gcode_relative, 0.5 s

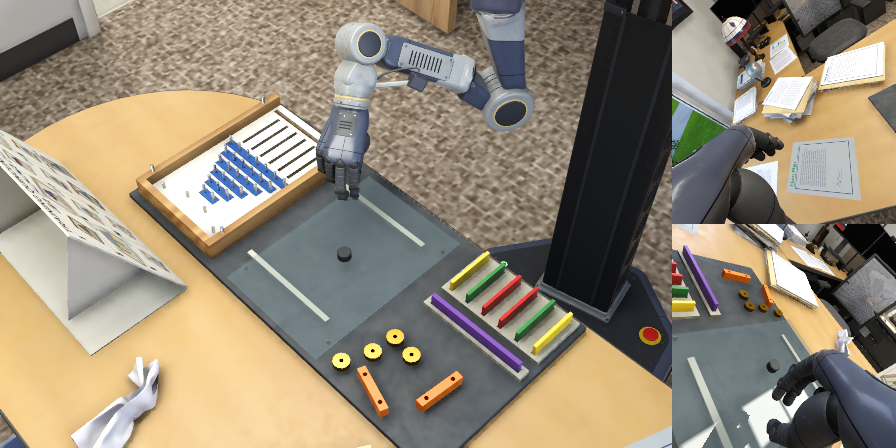R 354 -305 103, 5 2 -100, 94 33 6, 20, tips 15 28 125, 24 62 126, 6 64 126, -10 40 66, -22 39 59. L 371 334 413, 0 0 -100, -100 0 0, 96, tips 15 12 123, 21 -106 124, 4 -106 125, -13 -107 122, -28 -104 102. Base. Camera 1179 297 1189, -52 -40 -76, -58 82 -4

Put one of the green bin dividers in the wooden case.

T1 G91 G1 X3.6 Y138.4 Z-0.2 A-0.5 B0.4 C28.3 S10.6
T1 M100 (thumb) 0.1 0.1 -0.1
T1 M100 (index) 1.0 -1.7 -0.1
T1 M100 (middle) 0.0 -0.4 -0.1
T1 M100 (ring) 0.0 0.1 1.0
T1 M100 (little) 0.9 0.0 0.1
T2 G91 G1 X0.0 Y0.3 Z-0.1
